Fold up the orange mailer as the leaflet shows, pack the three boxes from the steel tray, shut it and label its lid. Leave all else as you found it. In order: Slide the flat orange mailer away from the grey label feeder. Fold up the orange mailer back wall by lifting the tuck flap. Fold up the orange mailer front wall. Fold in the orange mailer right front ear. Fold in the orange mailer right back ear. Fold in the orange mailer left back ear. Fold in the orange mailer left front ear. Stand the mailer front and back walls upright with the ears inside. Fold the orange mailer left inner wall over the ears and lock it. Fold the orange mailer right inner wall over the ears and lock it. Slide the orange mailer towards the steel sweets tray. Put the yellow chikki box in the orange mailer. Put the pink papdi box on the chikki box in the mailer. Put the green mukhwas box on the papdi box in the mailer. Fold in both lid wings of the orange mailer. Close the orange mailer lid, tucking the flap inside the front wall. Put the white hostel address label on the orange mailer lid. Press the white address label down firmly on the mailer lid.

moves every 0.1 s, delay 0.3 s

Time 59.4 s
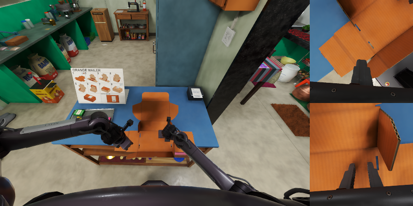C550 R516691339500595532600500500025e570623251 L458664315512597523576506435000e381574278 E500550

L498507479503483495500
L500510479503484494500e492499483
L501513480503484493500
L502515480503484493500
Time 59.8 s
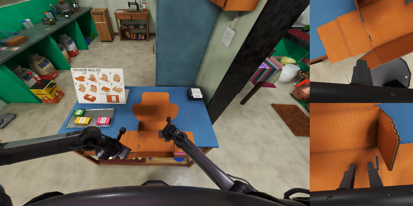C550 R516691339500595532600500500025e570623251 L455666306512595530591502458000e376574269 E500550

L502516480503484493500
L503517481504484493500
L503519484504485493500
L503528493503489495500
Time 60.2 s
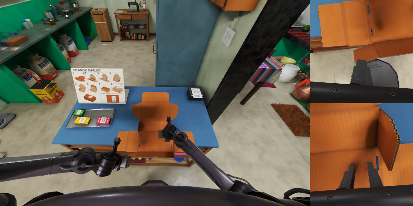C550 R516692339500595532600500500025e570623251 L456672297513592537598493481000e373575261 E500550

L503535502502494498500
L503524504
hold
L501500500
